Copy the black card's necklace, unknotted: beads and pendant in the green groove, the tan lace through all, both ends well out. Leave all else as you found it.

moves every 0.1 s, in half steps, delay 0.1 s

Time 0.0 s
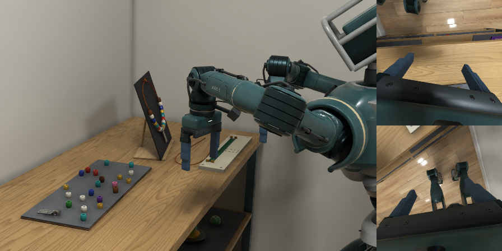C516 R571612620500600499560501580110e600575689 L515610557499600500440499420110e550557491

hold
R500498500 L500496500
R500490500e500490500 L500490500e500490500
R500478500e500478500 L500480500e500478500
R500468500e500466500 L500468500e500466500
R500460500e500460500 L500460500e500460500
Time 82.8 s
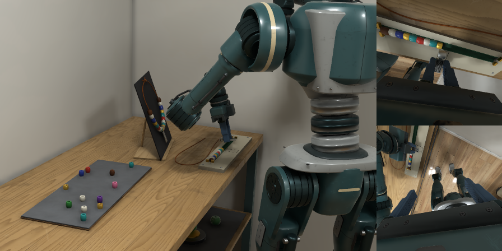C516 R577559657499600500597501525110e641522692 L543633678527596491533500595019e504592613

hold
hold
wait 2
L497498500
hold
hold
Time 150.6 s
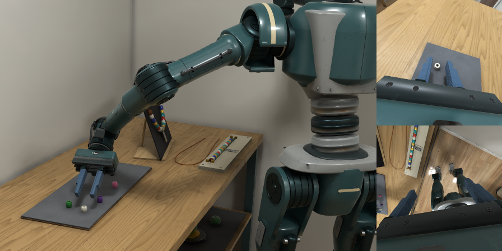C516 R577559657499600500597501525110e641522692 L441633553486557419401500517031e487558549

L498540493
L498526496
hold
L500504500501500499500
hold
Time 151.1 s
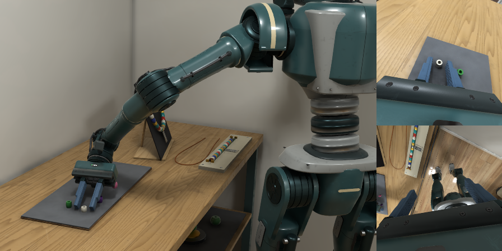C516 R577559657499600500597501525110e641522692 L440641552486557419401500517031e487563552

L500500500500500500482
hold
hold
hold
hold
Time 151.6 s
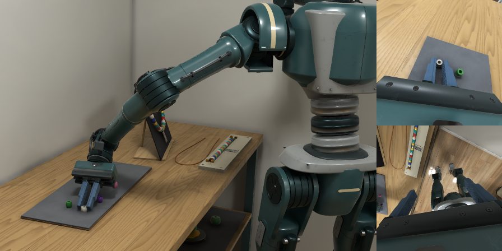C516 R577559657499600500597501525110e641522692 L440641552486557419401500517014e487563552

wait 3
L511476515507500498500
L524454536515502495500
L545450566528502493500
L563460591539502490500
L572476608543504488500
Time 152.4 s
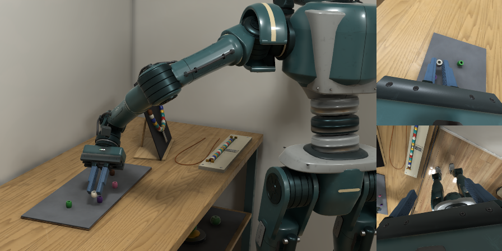C516 R577559657499600499597501525110e641522692 L447633562487570429402501519014e488558546

L577492614546504488500
L581502618548504487500
L583502620546504485500
L581502621545502487500
L583502620543502488500
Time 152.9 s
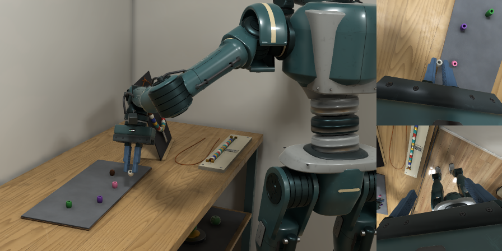C516 R577559657499600500597501525110e641522692 L468630592494593464403503524014e495564542

L584504621543504488500
L581502618541504488500
L580502620538502489500
L581502621535502489500
L583500620534502490500
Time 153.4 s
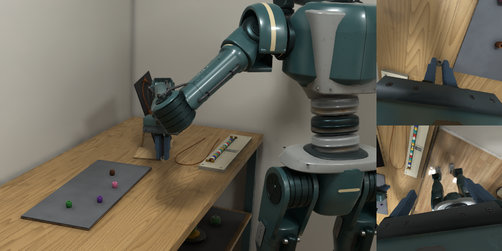C516 R577559657499600500597501525110e641522692 L490630623503600499404503528014e497574548

L581500618531504490500
L581500618528504493500
L581502619525502493500
L581500618524502492500e527560582
L580500617522502493500e537558586
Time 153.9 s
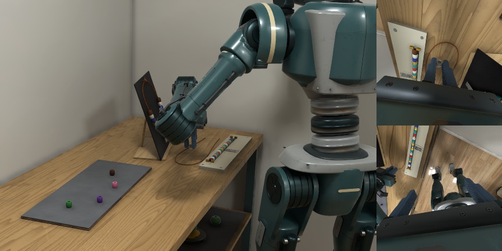C516 R577559657499600500597501525110e641522692 L511630654510597524405502531014e498587564

L580500617521502495500e540552592
L580500617518502495500e545546596
L580500614517502497500
L580500614517502497500
L578504613514502497500
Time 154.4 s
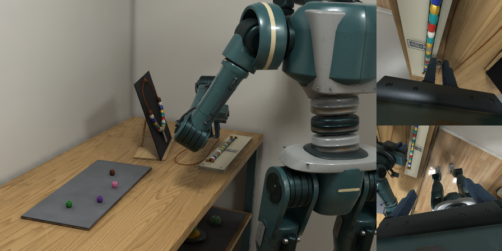C516 R577559657499600500597501525110e641522692 L532630684514591539406501533014e509600589

L574508606511502497500
L560514585510500498500
L541520559508500500500
L521514530
hold
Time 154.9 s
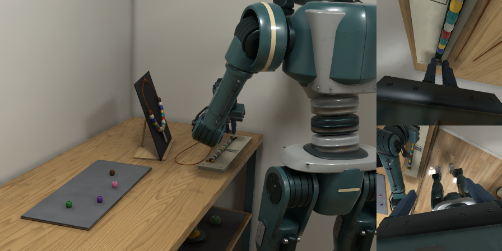C516 R577559657499600500597501525110e641522692 L547634706517587547406500534014e522604608

hold
L500502500
L500504500
L500516500
L500528500
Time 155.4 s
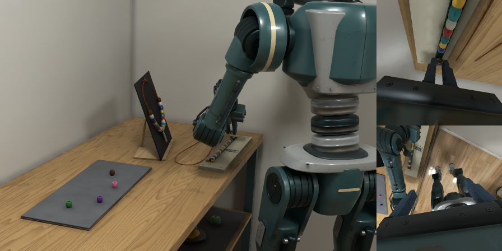C516 R577559657499600500597501525110e641522692 L547634707517587547406500534014e522604609

L500532500
L500524500
L500514497
L498506496
hold
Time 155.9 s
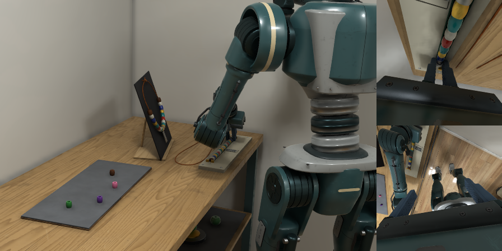C516 R577559657499600499597501525110e641522692 L547640707517587547406500534014e523604608

L500502500499500499510
hold
hold
hold
hold
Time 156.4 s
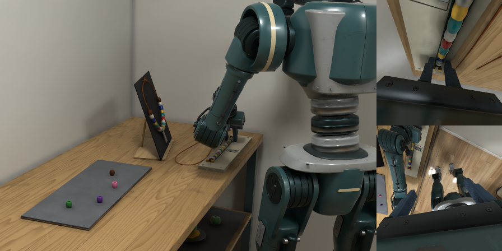C516 R577559657499600499597501525110e641522692 L547641707517587547406500534024e523604608

hold
L494478480497504506500
L484456458493508510500
L472452425487516518500
L462460397481522526506
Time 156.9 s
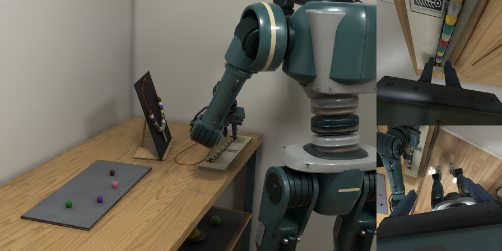C516 R577559657499600499597501525110e641522692 L545635701515589543407497538024e520604606

L453478380477524533500
L447494375474526534500
L440500376473528535500e442470439
L433502375473528538500
L426502380473528538500
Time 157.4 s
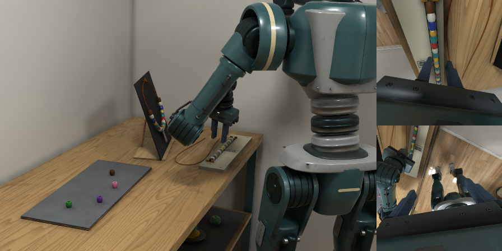C516 R577559657499600499597501525110e641522692 L531630669493597523423481560030e505597593

L418502386472530537500
L408502393470530538500
L400502402472530539500
L390500410472530539500
L385500418473528538500
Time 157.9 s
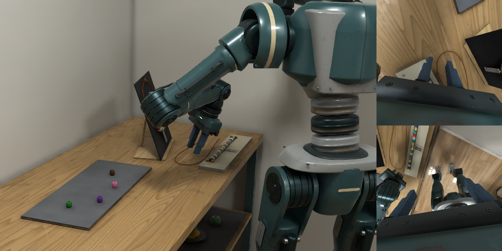C516 R577559657499600499597501525110e641522692 L508631640463593505451476584030e488580577

L381500431475528536500
L377502438475528536500
L375502447475526536500
L372500453476526535500
L375502458476526532500
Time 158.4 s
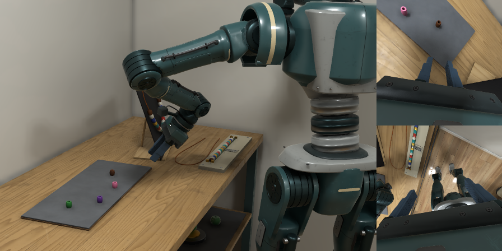C516 R577559657499600499597501525110e641522692 L475631623434575498481486597030e476554571

L381506464477524531500
L405510473483518525500
L434512480489514517500
L466508490495506509500
L490504496497502503500
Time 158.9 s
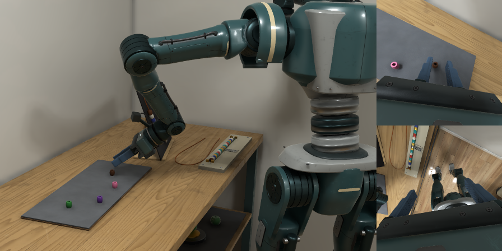C516 R577559657499600500597501525110e641522692 L450633616419558500500500600030e474545571

hold
hold
hold
hold
L500522497
L500542494
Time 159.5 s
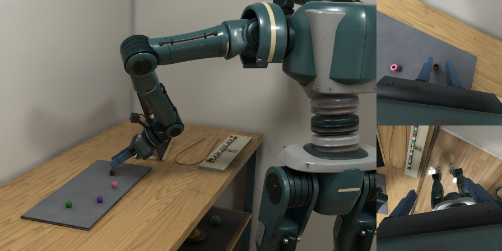C516 R577559657499600500597501525110e641522692 L449633616418558500500500600030e474545571

L500540494
L499524499501500501500
L500512500
hold
hold
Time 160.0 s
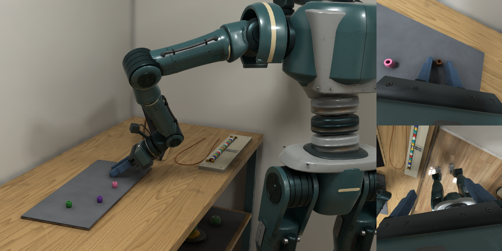C516 R577559657499600500597501525110e641522692 L449641615418557500500500600030e476553569

L500502500499500499482
hold
hold
hold
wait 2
L520478505503496494500
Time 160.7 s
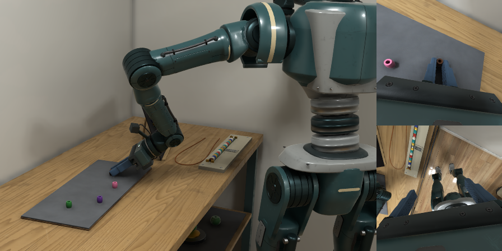C516 R577559657499600499597501525110e641522692 L449641615418557500500500600014e476553569

L543454512508490488500
L576448527515484481500
L606460535519478474500
L623476543521476468500
L628492547523474467500
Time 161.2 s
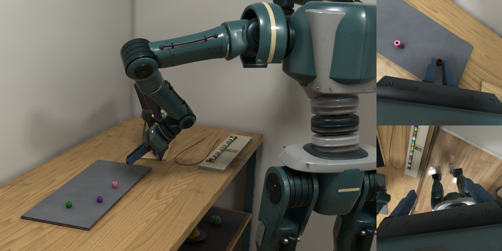C516 R577559657499600499597501525110e641522692 L464631620427568498489491599014e474548571

L628500553524472465500
L628500561524472465500
L623500570525474464500
L619500577525472464500e555608532
L612500585525470464500e563604541
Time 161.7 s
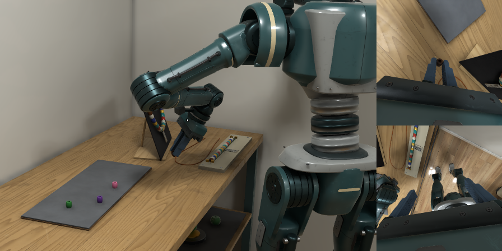C516 R577559657499600500597501525110e641522692 L499630635453588501460478589014e482571573

L604500594527472462500
L595500604527472462500
L588502611527472462500
L581502618525472464500
L571500620527472465500
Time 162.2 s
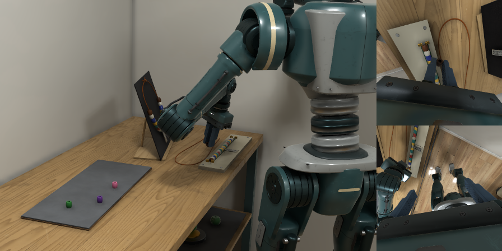C516 R577559657499600500597501525110e641522692 L526630661484598515430478568014e500594588

L563500626527472465500
L556502628527474465500
L552504630526474466500
L545510623523474469500
L534516599517480475500
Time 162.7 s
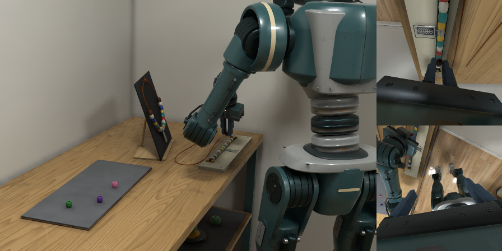C516 R577559657499600500597501525110e641522692 L543631695509593536411491544014e517602606

L521520569513486482500
L508514535
L500508508504498498500
hold
hold
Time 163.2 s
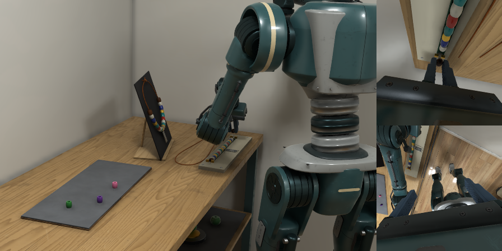C516 R577559657499600500597501525110e641522692 L549634711517587547406501534014e525603613

hold
hold
hold
L497502500
hold
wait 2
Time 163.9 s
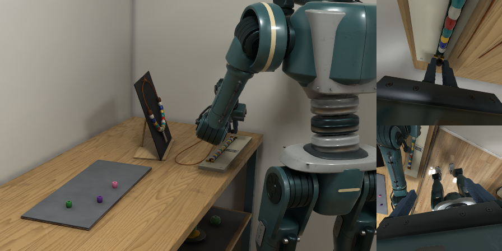C516 R577559657499600499597501525110e641522692 L548634711517587547406500534014e525603613

L503514500
L503528500
L503532500
L500524500500500500510
L500514500
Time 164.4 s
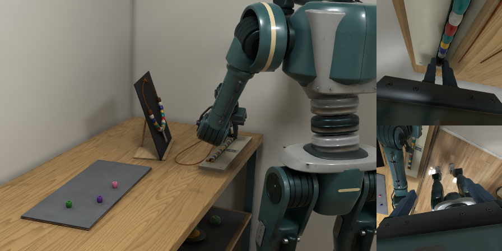C516 R577559657499600499597501525110e641522692 L549639711517587547406500534014e525604612

hold
hold
hold
hold
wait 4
L497474506500498500495
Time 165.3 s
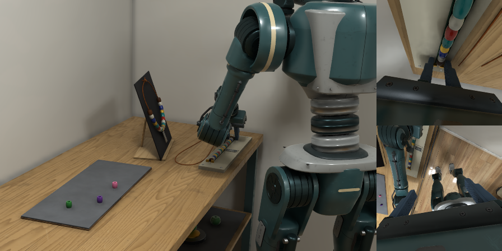C516 R577559657499600500597501525110e641522692 L549641711517587547406500534024e526604611

L495444512499494501500
L485414522496486502500
L480396531494480500500
L476384538493474502500
L476382538492472503500
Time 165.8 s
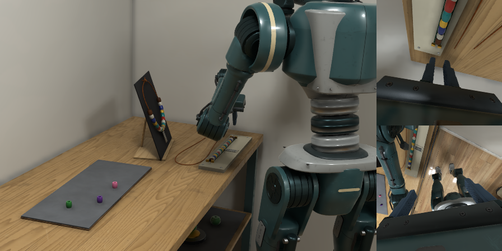C516 R577559657499600500597501525110e641522692 L546624715512588547403500525019e525601620

L473382538492466503500
L473384538492462503500
L472390537490454505500
L472402534487448505500
L476424526487448505500
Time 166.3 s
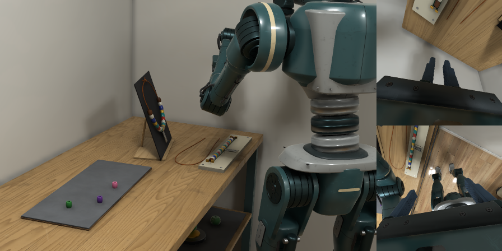C516 R577559657499600500597501525110e641522692 L539593725495591541400499491019e528586642

L482442519487450505500e505430554
L486462512487450505500e456414541
L485478505486446506500e435400532
L481496496486442506500e450406525
L487506493487442505500e478422521
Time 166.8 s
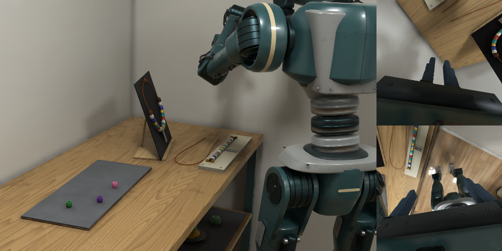C516 R577559657499600500597501525110e641522692 L534578729475594522416490446019e524564657

L491514492490442502500e495442517
L494522489492442500500e503458511
L495530485494444500500e506476508
L496536483499442499500e500488500
L499542480501442496500e493496499
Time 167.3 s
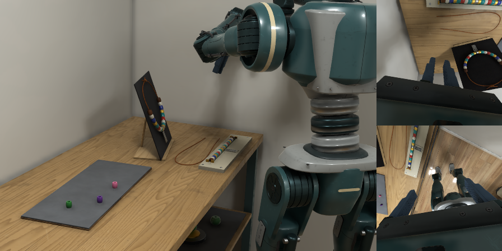C516 R577559657499600500597501525110e641522692 L532582726468595497456482412019e522549661

L498546479504442496500e490508496
L498548479506442497500e487516491
L499550477507442495500e483520489
L500554476508442494500
L502556477510444495500
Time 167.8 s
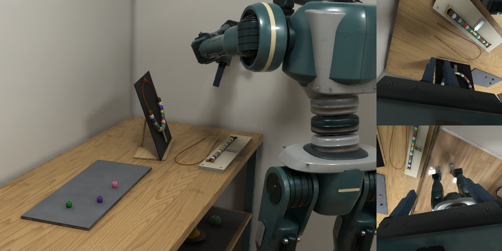C516 R577559657499600500597501525110e641522692 L531595721477596485507486401019e519552659

L502560474511444497500
L502560474513442495500
L502560474514442494500
L502562474514444497500
L502564474514444497500
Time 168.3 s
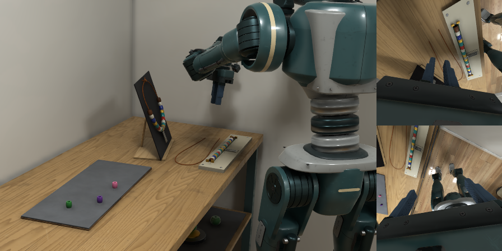C516 R577559657499600499597501525110e641522692 L532611714490599486556494417019e513565651

L502564474513444495500
L503562476513446495500
L506556479513452495500e525578449
L504550481511458497500e563598447
L502544480508466497500e573584453
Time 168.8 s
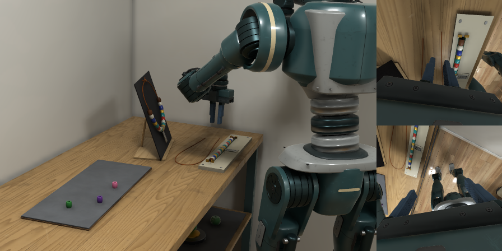C516 R577559657499600499597501525110e641522692 L532627708498600496589500454019e512581639

L499532486506474500500e560554468
L498516493503486500500e533526485
L501506499
hold
hold
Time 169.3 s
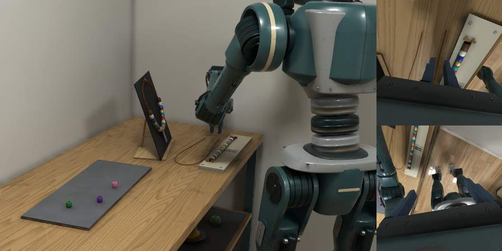C516 R577559657499600499597501525110e641522692 L532634705500600500596500472019e524594631

hold
L500520500
L499540499500498500500
L500548497
L501540499
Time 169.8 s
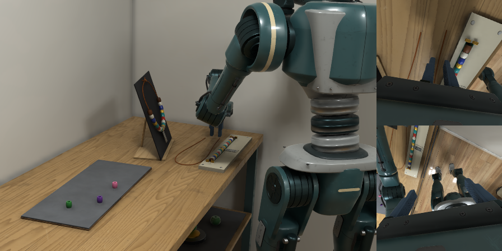C516 R577559657499600500597501525110e641522692 L532638705500600500596500473019e525594631

L501528499e517508497
L500514500e518508498
L500504500
L500502500
hold
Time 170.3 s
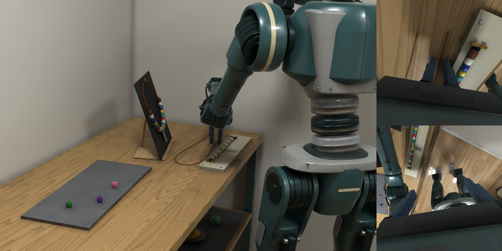C516 R577559657499600500597501525110e641522692 L532645705500600500596500473019e528596630

L500500500499500501481
hold
hold
hold
hold
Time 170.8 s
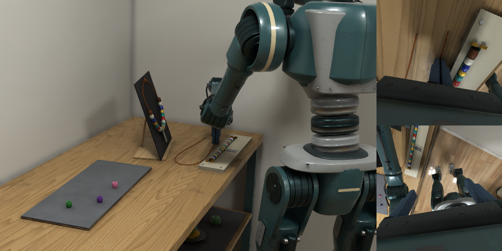C516 R577559657499600500597501525110e641522692 L532645705500600500596500473001e528596630

hold
L491494475501506499500
L480488448501512499500
L473490429500512500500
L471492419500510500500
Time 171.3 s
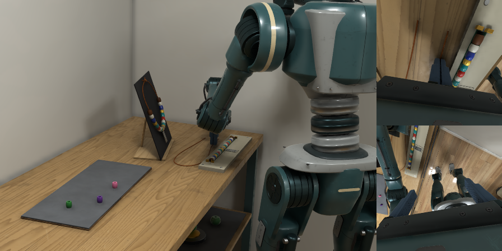C516 R577559657499600499597501525110e641522692 L530643698500600500595500468001e525598625

L470496415499506499500
L468498414499504499500e464512418
L468500414499504499500e464506418
L470500415500506500500e468502416
L470498415e473496415
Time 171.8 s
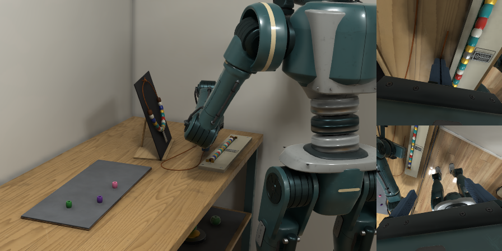C516 R577559657499600499597501525110e641522692 L521642675500600500593500462001e516603603

L470498415499504499500e473490415
L470498412499506499500
L471496413499506501500
L474492413499508501500
L480490413499508499500
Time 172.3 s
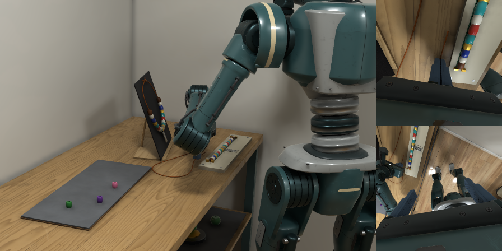C516 R577559657499600499597501525110e641522692 L514641651500600500590500457001e509600579

L494488412499508499500
L509490416e499466415
L529498437500494500500e514480437
L535504462500484500500e525496464
L526504483
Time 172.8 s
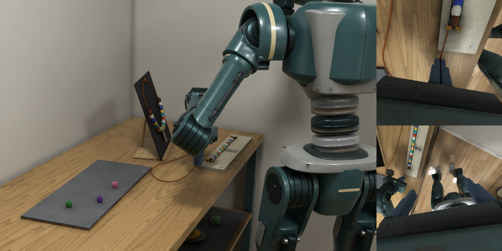C516 R577559656499600499597501525110e641522692 L516639631500600501590500456001e509592557

hold
hold
hold
hold
L498504493499494501500
L498506487499488501500
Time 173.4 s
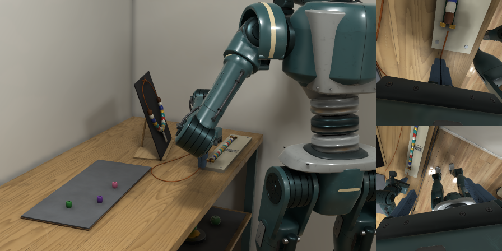C516 R577559657499600500597501525110e641522692 L518640630500600500591500459001e511592555

L500506492500488500500e519506491
L503506500500492500500e524512498
L505504507e523518508
L505500515e519520518
L506498520
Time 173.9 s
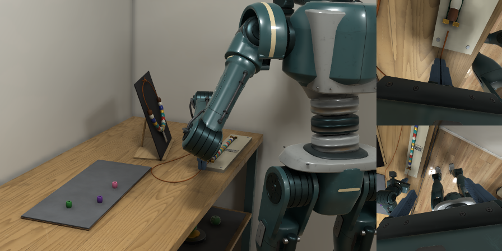C516 R577559657499600500597501525110e641522692 L518641629500600500594500467001e516594554

L508500521
L509500525
L513500531
L514500535
L513500536
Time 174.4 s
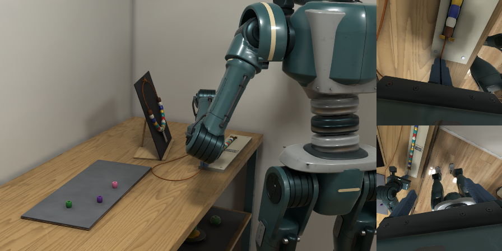C516 R577559657499600500597501525110e641522692 L521641635500600500594500467001e518599561

L511500532
L511500529500502500515
L506500520
hold
hold
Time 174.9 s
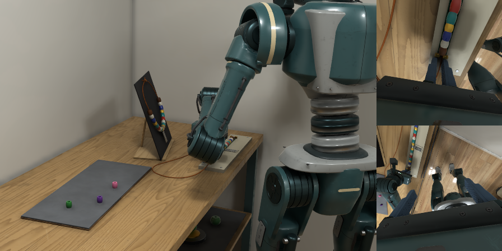C516 R577559657499600500597501525110e641522692 L523641643500600499594500466016e519602570

L499496499501500499512
L496482496500504500500
L491468492499510501500
L478472482496524502500e462480494
L465486473494538503500
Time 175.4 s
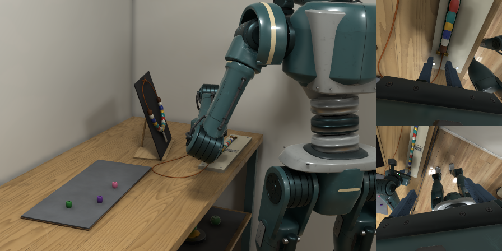C516 R577559657499600499597501525110e641522692 L523638643499600499593500463028e517602570

L459494468493544505500
L462494470493544505500
L469496477494536503500
L480498484496524502500
L488498492499512501500
